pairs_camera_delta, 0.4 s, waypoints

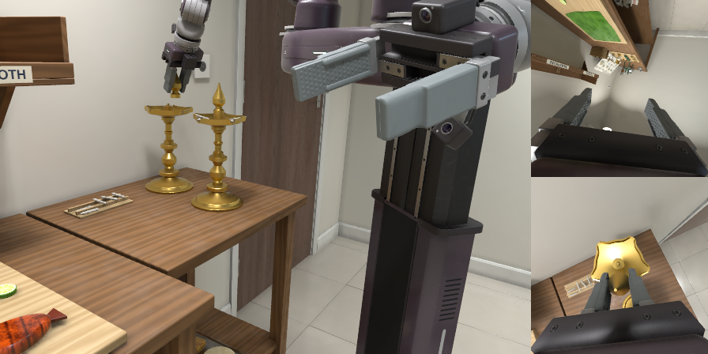R -254 -253 1189, -35 75 56, 74 -15 66, 33. L 59 -60 313, -87 37 -32, 46 39 -80, 94. Base. Camera 403, 5 -96 -28

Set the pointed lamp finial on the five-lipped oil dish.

R: position x=-13 y=-2 z=+11 grip=-10 | L: position x=+0 y=+0 z=+0 rotation rx=+0.1 ry=+0.0 rz=+0.0 | base forward=+0 left=+0 turn_left=+0.0
